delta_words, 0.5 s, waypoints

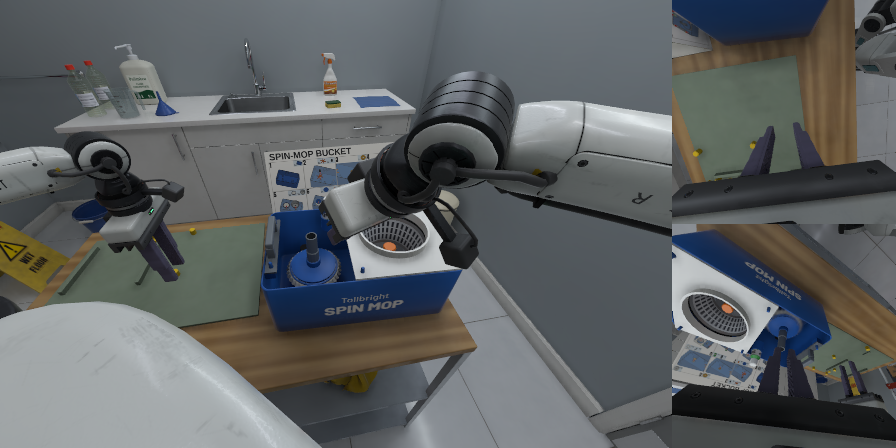R 8 275 300, -31 82 49, -85 0 -53, 12. L -355 416 344, 0 100 0, 17 0 -99, 35. Base. Head 34 40. Camera 567, 0 65 76, 100 0 0

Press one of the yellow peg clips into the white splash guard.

R right 0 L left 143 down 95 near 72 cw 4 B500500500
